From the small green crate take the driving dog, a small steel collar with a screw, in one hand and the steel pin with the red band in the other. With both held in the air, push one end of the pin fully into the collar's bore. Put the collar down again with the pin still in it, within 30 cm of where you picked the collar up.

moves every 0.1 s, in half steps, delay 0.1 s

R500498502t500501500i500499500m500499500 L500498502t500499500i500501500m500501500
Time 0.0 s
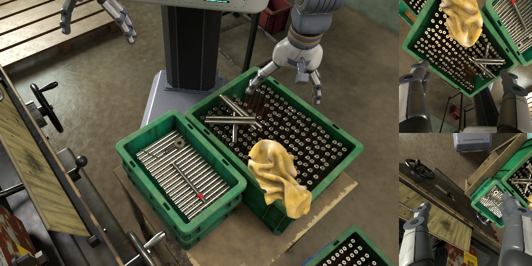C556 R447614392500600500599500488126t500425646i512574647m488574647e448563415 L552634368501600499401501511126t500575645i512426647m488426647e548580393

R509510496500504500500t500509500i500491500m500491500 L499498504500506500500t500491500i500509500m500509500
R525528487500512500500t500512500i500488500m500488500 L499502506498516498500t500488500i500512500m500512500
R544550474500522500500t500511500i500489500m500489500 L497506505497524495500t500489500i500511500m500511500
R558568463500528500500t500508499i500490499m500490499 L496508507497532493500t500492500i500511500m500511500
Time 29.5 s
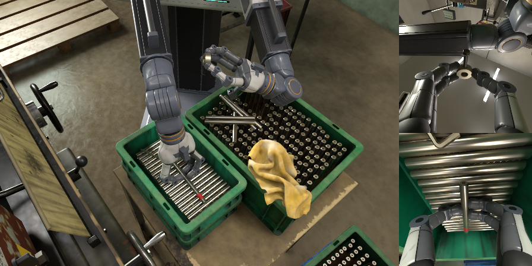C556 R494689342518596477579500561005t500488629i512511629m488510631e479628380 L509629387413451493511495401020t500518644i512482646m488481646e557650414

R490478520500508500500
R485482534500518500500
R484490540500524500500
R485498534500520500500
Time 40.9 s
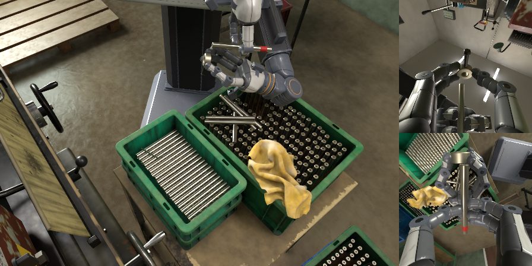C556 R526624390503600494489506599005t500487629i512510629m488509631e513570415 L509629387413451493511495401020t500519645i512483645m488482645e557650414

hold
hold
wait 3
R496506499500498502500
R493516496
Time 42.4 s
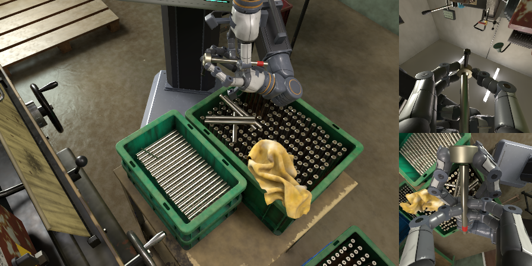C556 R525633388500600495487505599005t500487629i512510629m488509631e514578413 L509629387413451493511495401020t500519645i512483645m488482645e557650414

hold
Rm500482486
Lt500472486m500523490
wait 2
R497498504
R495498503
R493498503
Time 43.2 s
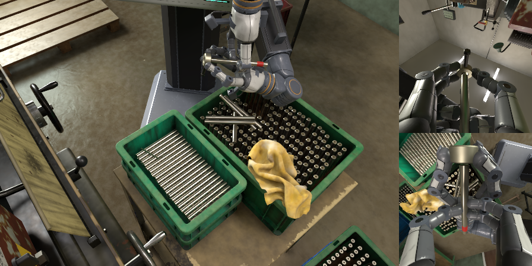C556 R525633388500600495487505599005t500487629i512510629m488509631e514578413 L509629387413451493511495401020t500519644i512483645m488482645e557650414

R492496500
R492494500
R489494502
R487496502
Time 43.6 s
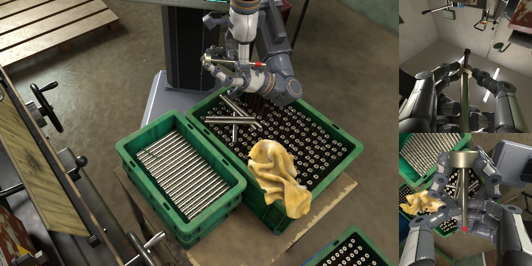C556 R524633388500600495487505599005t500487629i512510629m488509631e512578413 L509629387413451493511495401020t500519644i512483645m488482645e557650415

R487496502
R487494502
R487494502t500516491i500486491m500482485
hold
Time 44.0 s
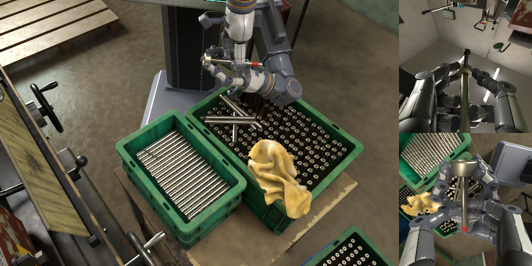C556 R522633388500600495487505599005t500487629i512510629m488509631e511578413 L509629387413451493511495401020t500519644i512483645m488482645e557650414

hold
hold
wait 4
R495498503
R493496503
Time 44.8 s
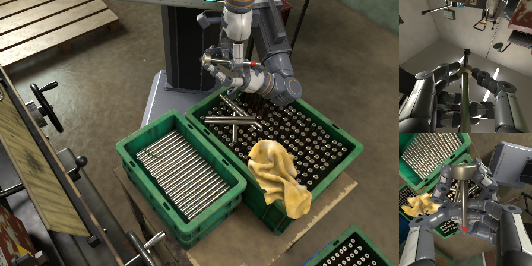C556 R521632388500600495487505599005t500487630i512510629m488509631e510578413 L509629387413451492512495401020t500519644i512483645m488482645e556650415

hold
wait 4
Lt500485494i500511496m500512496
Lt500501500i500501500m500501500
Lt500502500i500499500m500499500
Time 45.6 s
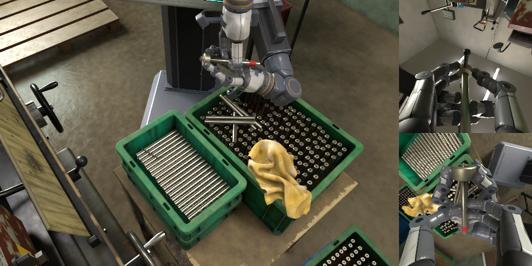C556 R521632388500600495487505599005t500487630i512510629m488509630e510577413 L509629387413451492512495401020t500519645i512482646m488481646e556650415

Lt500503500i500498500m500498500
Lt500503500i500496500m500497500
Lt500508500i500491500m500492500
Lt500511500i500486500m500486500
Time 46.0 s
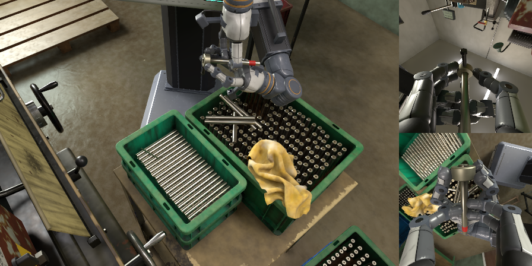C556 R521632388500600495487505599005t500487630i512509629m488509630e510577413 L509629387413451492512495401028t500523645i512478646m488478646e556650415

Lm500485500
Li500493500
Lt500502501i500498501m500498501
Lm500502501
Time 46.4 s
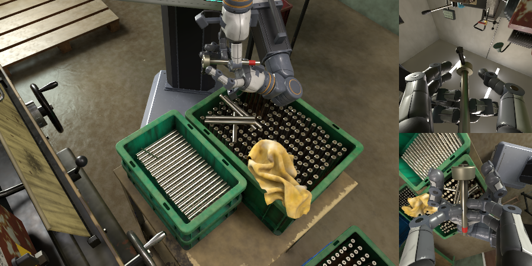C556 R520632388500600495487505599005t500487630i512509629m488509630e509578413 L509629387413451493511495401051t500533645i512466646m488464646e557650415

hold
Li500501500
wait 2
R500482502
R498466502504500499500 L502498502
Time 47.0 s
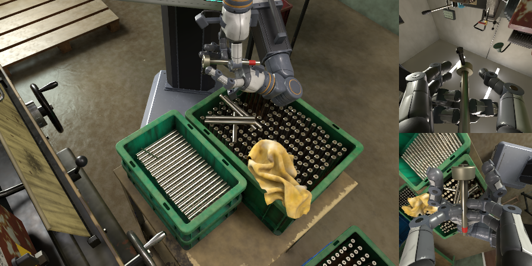C556 R521631388501600495487505599005t500487630i512509629m488509630e509577413 L509629387413451493511495401050t500534646i512467647m488467647e557650414

R496452499507500495500 L511504508
R493452495507502493500 L521508516
R488460487505508495500 L529506526500498500500
R482476480502518498500 L534502535500494500500
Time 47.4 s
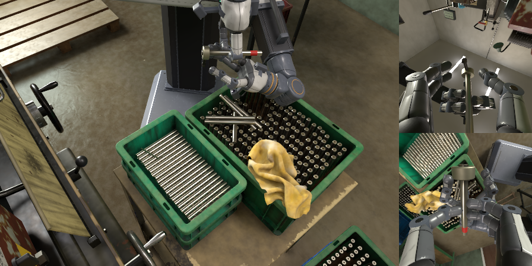C556 R519623386504600499489501599005t500487630i512509629m488509630e507570409 L513631389413451492512495401050t500534646i512467647m488467647e560652417

R474490468502528500500 L538494546500492500500
R466500458500534500500 L542488553500490500500
R461504451500536500500 L535486550500490500500
R459506451500538500500 L525488538500492500500
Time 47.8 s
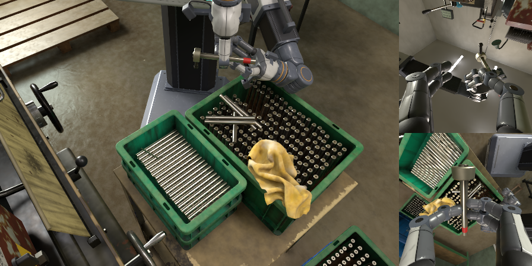C556 R514623380504600500508500600005t500487630i512509629m488509630e504569403 L521630398414451487518495402050t500534646i512467647m488467647e564650426

R459508451500538500500 L512492521
R461512451498538500500 L505496507
R464518456498538500500
R465524462500538500500
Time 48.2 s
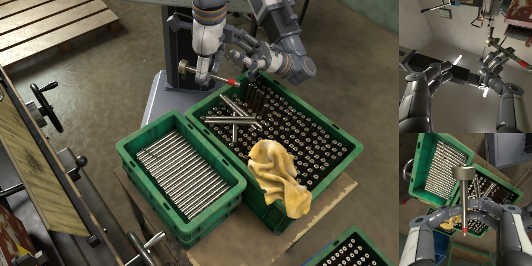C556 R505626368504600498538500593005t500487630i512509629m488509630e496572392 L523629401414451484521495402050t500534646i512467647m488467647e566649432

R468540467500536502500
R467556469500536502500
R472570478498534500500
R476576485498532500500
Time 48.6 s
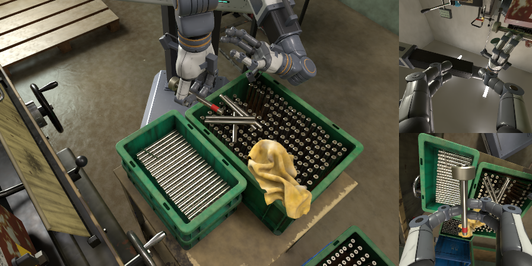C556 R500636362503600498558500582005t500487630i512509629m488509630e492578388 L523629401414451484520495402050t500534646i512467647m488467647e566649432

R479580492500532500500
R479580492500532500500
R479580492500532500500
R481578492498530500500
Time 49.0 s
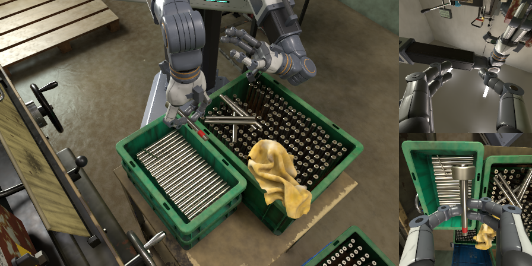C556 R495655359503600497577500564005t500487630i512509629m488509630e488596385 L523629401414451484520495402050t500534646i512467647m488467647e566649432

R485572493500524502500
R487564495500518502500
R492558498500510500500
R496554501
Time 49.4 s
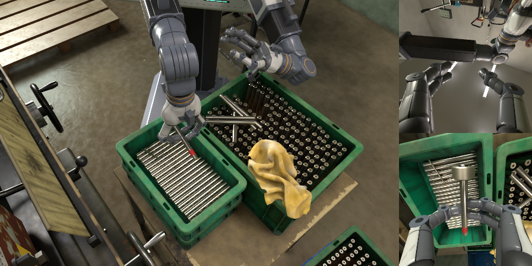C556 R492670357502600496585500553005t500487630i512509629m488509630e486609384 L523629401414451484520495402050t500534646i512467647m488467647e566649432

R496548501
R494538499
R489528496
R485518493
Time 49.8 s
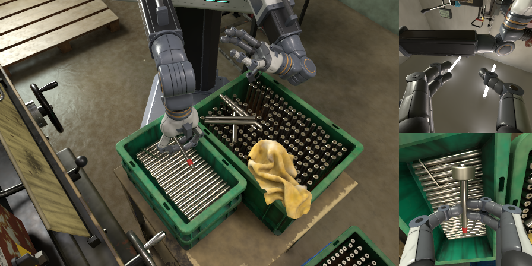C556 R492679357502600497585500553005t500487630i512509629m488509630e485616384 L523629401414451484520495402050t500534646i512467647m488467647e566649432

R479514492
R477514491502500502500
R478516489
R482518490502500500500
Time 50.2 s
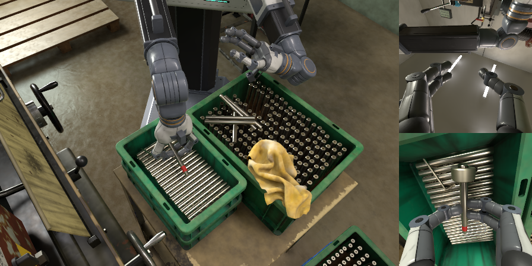C556 R487682355501600497585501553005t500487630i512509629m488509630e482619382 L523629401414451484520495402050t500534646i512467647m488467647e566649432

R485518493
R489518496
R492516498
R496510501
